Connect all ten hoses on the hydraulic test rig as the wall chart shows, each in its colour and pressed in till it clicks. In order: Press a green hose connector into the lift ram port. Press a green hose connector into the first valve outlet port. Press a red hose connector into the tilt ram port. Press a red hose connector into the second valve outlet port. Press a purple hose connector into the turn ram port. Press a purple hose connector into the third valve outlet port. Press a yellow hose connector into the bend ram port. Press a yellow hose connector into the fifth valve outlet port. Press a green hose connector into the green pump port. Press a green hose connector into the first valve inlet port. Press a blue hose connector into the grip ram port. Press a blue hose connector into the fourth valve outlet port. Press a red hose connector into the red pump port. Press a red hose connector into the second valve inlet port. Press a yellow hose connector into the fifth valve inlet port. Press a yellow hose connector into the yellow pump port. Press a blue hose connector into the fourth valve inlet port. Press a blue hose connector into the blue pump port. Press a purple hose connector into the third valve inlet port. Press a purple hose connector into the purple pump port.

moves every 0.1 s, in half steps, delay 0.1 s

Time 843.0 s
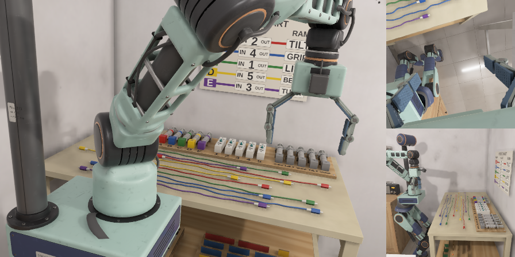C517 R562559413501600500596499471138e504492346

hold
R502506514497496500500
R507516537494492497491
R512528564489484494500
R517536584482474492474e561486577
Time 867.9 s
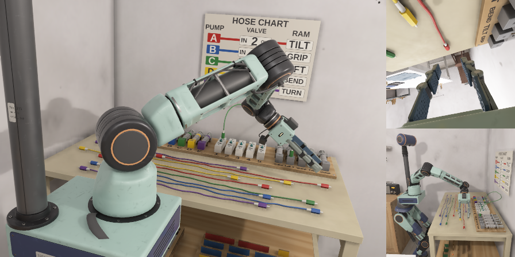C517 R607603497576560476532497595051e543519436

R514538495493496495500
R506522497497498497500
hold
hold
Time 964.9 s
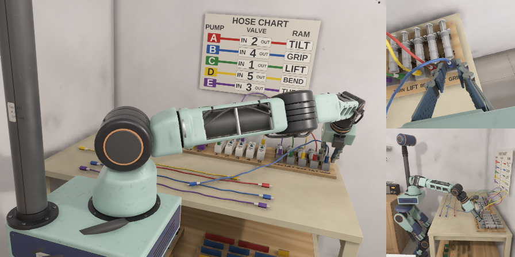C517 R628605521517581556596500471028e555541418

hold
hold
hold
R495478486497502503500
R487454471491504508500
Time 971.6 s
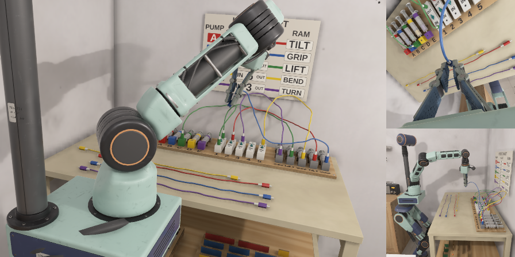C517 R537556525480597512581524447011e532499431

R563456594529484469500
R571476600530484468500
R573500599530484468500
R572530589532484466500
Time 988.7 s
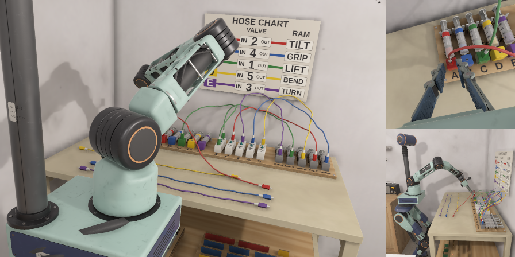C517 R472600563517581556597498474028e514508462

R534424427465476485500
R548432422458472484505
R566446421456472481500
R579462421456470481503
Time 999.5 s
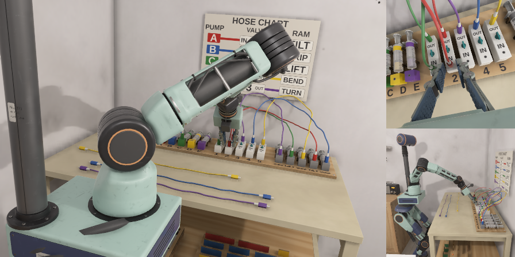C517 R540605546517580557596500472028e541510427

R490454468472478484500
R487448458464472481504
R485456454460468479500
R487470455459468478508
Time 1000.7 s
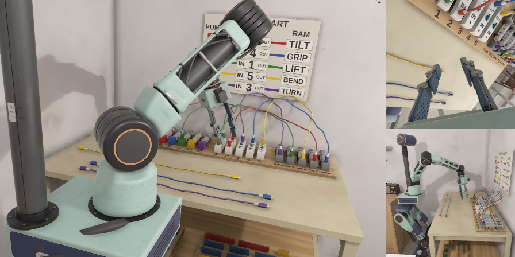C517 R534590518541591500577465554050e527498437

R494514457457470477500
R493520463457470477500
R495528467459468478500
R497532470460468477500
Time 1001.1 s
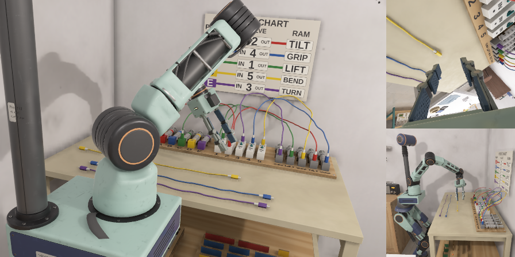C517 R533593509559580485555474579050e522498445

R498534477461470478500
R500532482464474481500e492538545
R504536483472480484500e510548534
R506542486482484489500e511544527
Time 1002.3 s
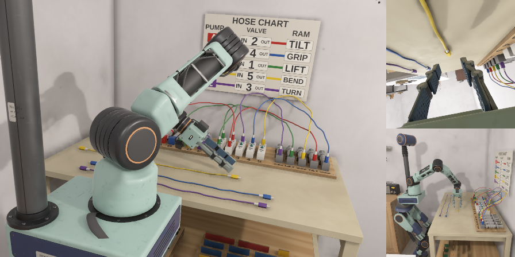C517 R535609502580557480524500597049e520514461

R507516499500500500481
R510524496
R510524496500500500487
R509520498
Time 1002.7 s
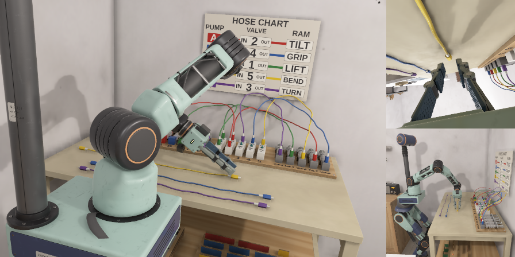C517 R537613502580557480524500597027e521516461

R504518499
R503516500
R501514501
R500508500
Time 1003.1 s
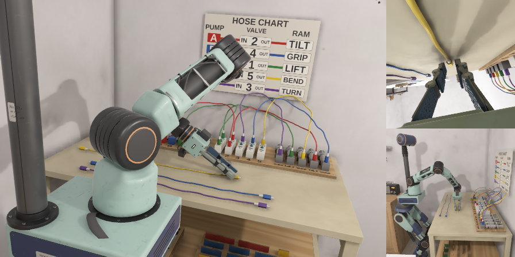C517 R538617502580557480525500597024e522519462

hold
R500504500
R500504500500500503476
hold
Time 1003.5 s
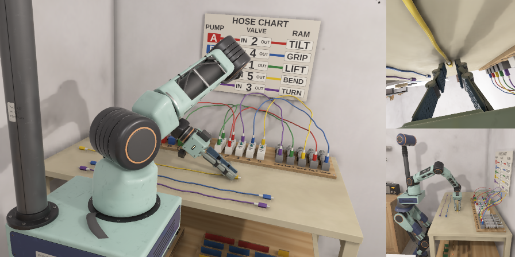C517 R538617502580557480525500597024e522519463

hold
hold
hold
hold
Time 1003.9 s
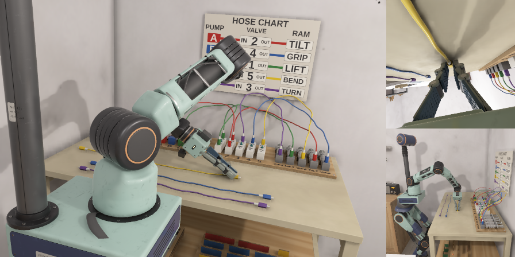C517 R538617502579558480524499597013e523519462

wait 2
R494482500508508506500
R489458502518516511500
R497436508528522516500
R506430513536528519500
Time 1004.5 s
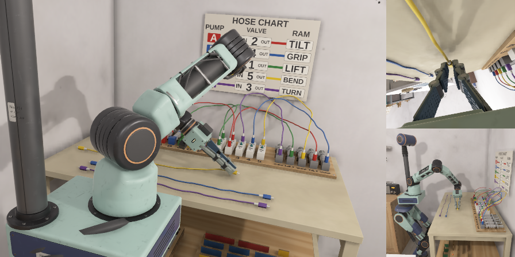C517 R537611502574564480532492594013e524515459

R513436515539534522500
R519448515539534522500
R526454520541534522500
R530458521541532522500
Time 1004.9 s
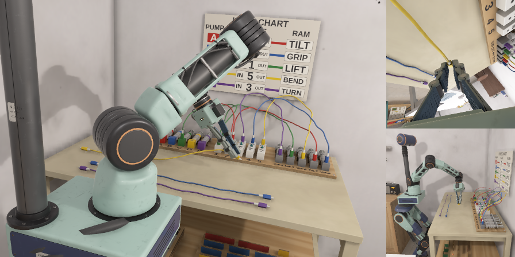C517 R540598506558580485557474578013e528505444

R534462523541532522500
R538472525539532522500
R545482529539532522500
R549492534541532522500
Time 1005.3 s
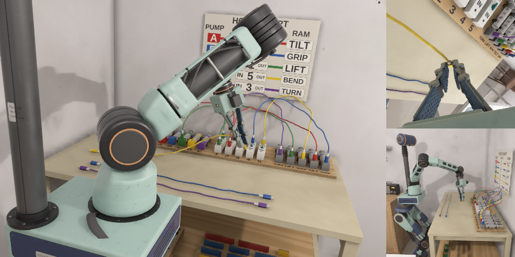C517 R548591511540592499579466552013e534501430

R549498537541532522500
R550500541541534522500
R544502543541532522500
R542502543540532521500
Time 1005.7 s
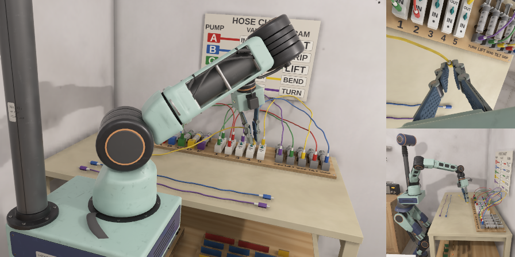C517 R558590520526595519594471520013e541506421

R539500543540532521500
R534502544541532522500
R529506538539530519500
R524512532533526516500
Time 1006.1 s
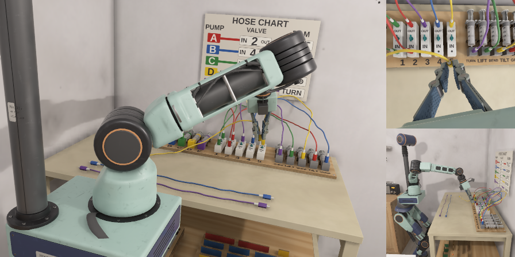C517 R567590530517589541598486489013e546513414

R518526529525520513500
R515538529518514508500
R510542523514510506500
R504538513510508505500
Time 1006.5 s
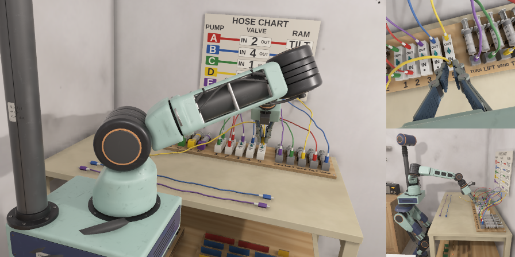C517 R571596536516583554597498474013e550519412

R501524504506504503500
hold
hold
R500500500
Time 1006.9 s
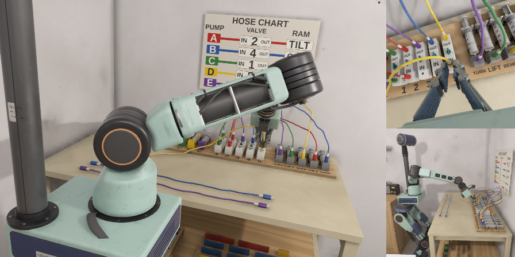C517 R571600537516581556596501471013e551522412

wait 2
R500506503
R500510503
R500512500
R500510500
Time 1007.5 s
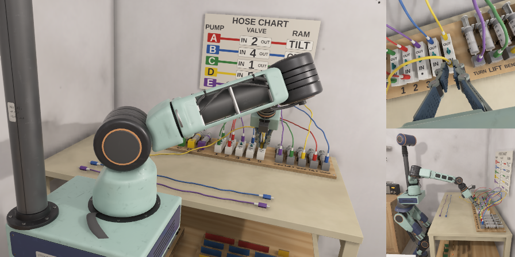C517 R571602538516581556596501471013e551523413

R500510500
R500514500
R500518497
R500520497
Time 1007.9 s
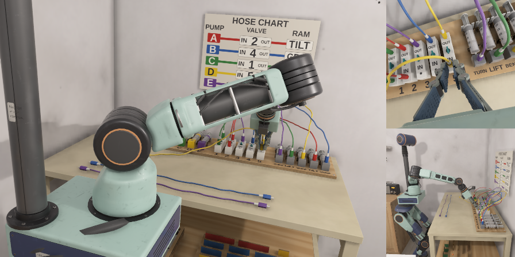C517 R571603537516581556596501471013e551523413

R500526497
R500528500
R500524500
hold
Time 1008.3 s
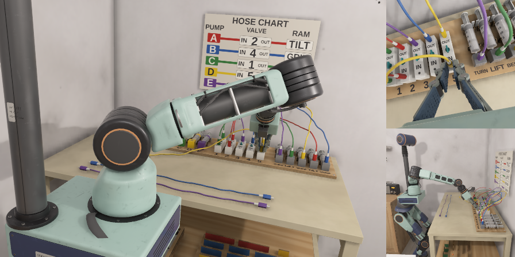C517 R571605537516580558596501471013e552524413

hold
R499508499499500501500
R499498499500500500500
R500496500
hold
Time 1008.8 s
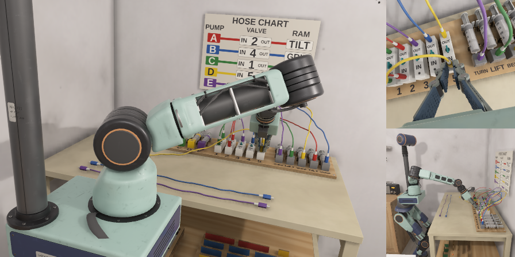C517 R571605537517580558596501471013e551524412

hold
R499498499500500500515
hold
hold
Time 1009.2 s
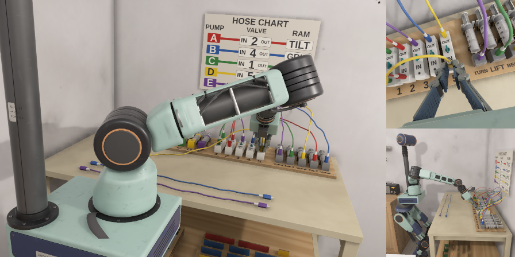C517 R571605537516580558596501471014e551524413

R500502500
hold
hold
hold
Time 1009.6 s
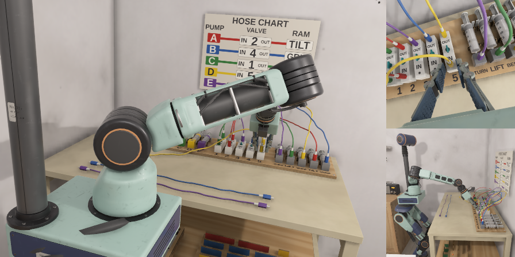C517 R571605537516580558596501471028e551524412

hold
R496478487498502504500
R489454473494506508500
R471432462486510515500
R448420460480516523505
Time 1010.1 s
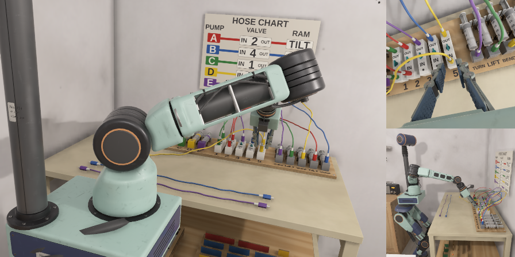C517 R569598533515582555595504468028e551521410

R422418468476520530500
R405428478471522534508
R390448491470522535500e475474552
R381464499470522535511e478486563
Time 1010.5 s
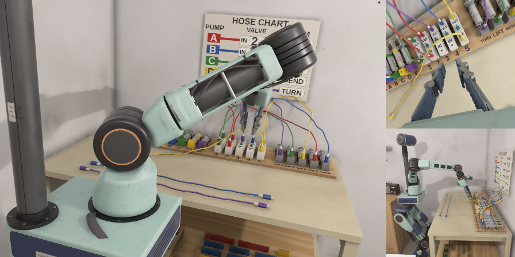C517 R552582527502593537586517452028e545509412

R376482506470522535500
R373494512470522535510
R373500515471522534500
R375500516473522533503
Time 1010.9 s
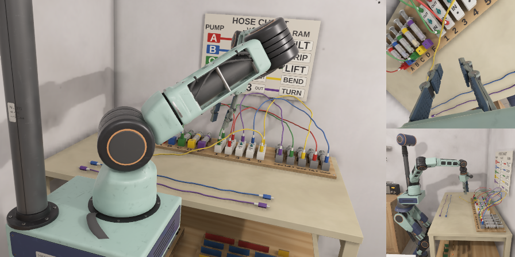C517 R525578528482597517571524434042e540507426

R375500513473522533500
R375500513471522534503
R376500515471522534500
R377502516474522534500
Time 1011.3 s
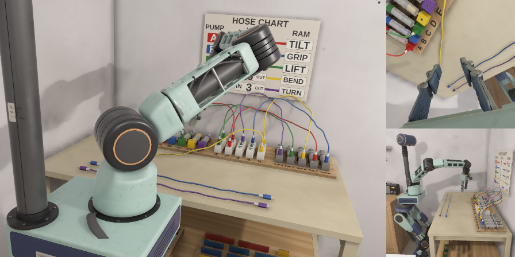C517 R497578531461592501552523418048e535511440

R379514515474524534500
R386530514473524535500
R399556513473524535500
R412578512473524535503
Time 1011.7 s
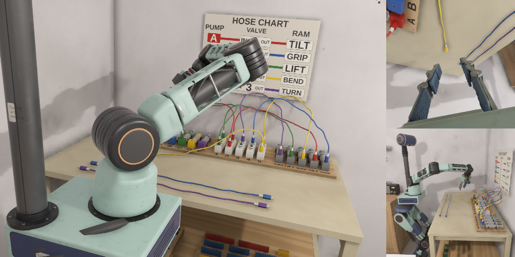C517 R471583534438578492532515406048e532519452

R429580508476522533500
R446572506479520527500e502556523
R460564504486514518500e490524519
R470556503494506508500
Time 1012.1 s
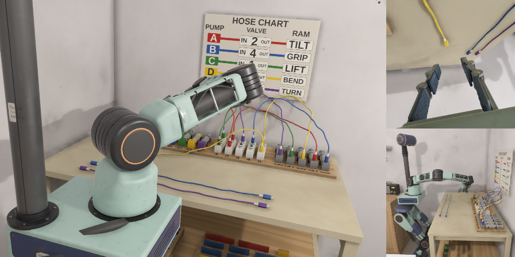C517 R456599535421561489515502401051e533534459

R482546500498504504500
R487540498500504503500
R493524498
R497508500500500500500
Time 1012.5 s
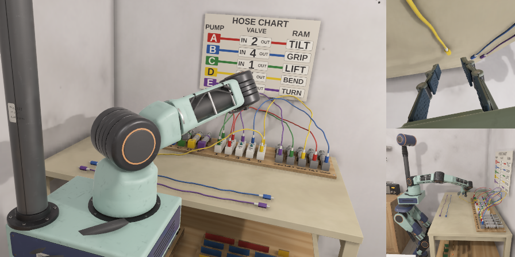C517 R452609535419557490512500401051e532539461

hold
hold
R497508500500498500491
R494516500500498500478
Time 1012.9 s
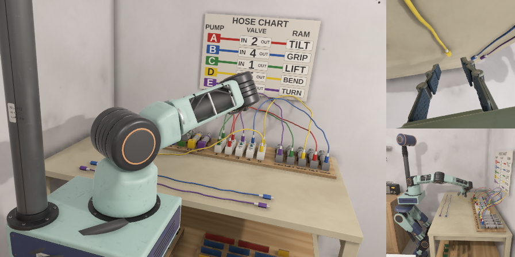C517 R452609535419558490513500401051e532540462

R492524500500496500500
R492524500500496500483
R493522501500496500500
R496516501e488496511
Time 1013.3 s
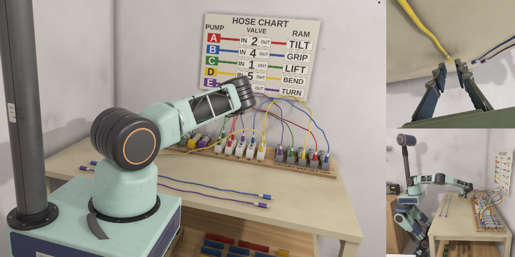C517 R450614535419557487515500401024e531543464

R497514500e490492509
R500514500e494496505
R500510500
hold
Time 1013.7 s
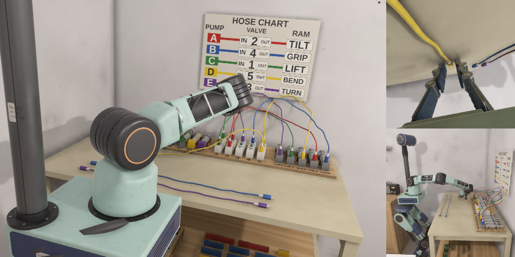C517 R450617535419557487516500401024e529543466

hold
R500504500500500497490
R500504500500500497490
R501504501501500499490
R500502500500500500493
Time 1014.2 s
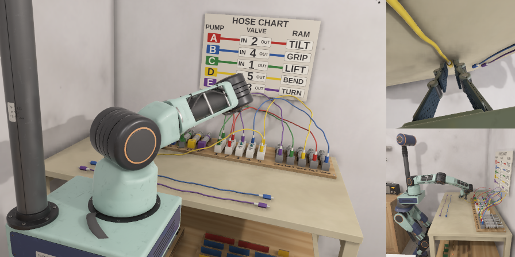C517 R450617535420558486516500401014e528543466

R500502500500500500493
R500502500500500500493
hold
hold
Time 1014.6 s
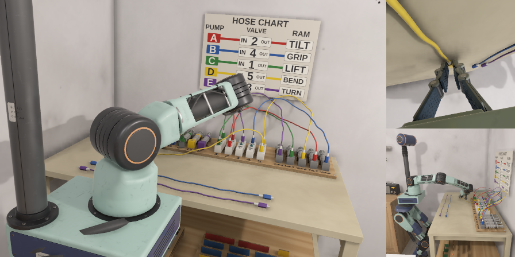C517 R450617535419558486516500401013e528543466

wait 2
R507476502506496495500
R514448504511490488500
R521420508517484480500
R526408511521478473500
